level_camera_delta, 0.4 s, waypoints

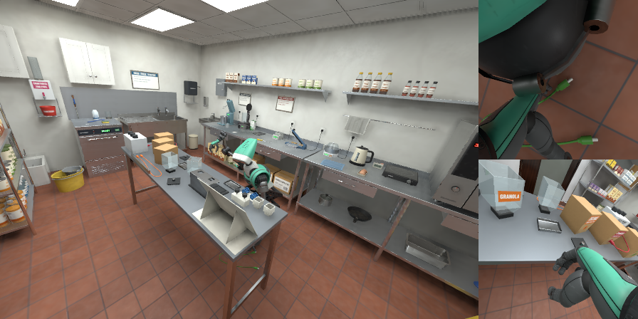R -218 684 1817, 3 99 -14, -97 0 -23, 31, tips 15 24 124, 24 70 125, 6 70 125, -10 40 66, -21 39 60. L 291 1592 1324, 23 68 -70, 21 -73 -65, 96, tips 15 36 106, 21 -129 107, 4 -130 108, -12 -131 104, -31 -125 83. Base. Camera 1679, 4 38 92, 100 -9 0

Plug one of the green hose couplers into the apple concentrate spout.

R500500500500500500501t500500500i500500500m500500500l500500500 L506507500499497505500t500500500i500500500m500500500r500500500l499500501 B500500500
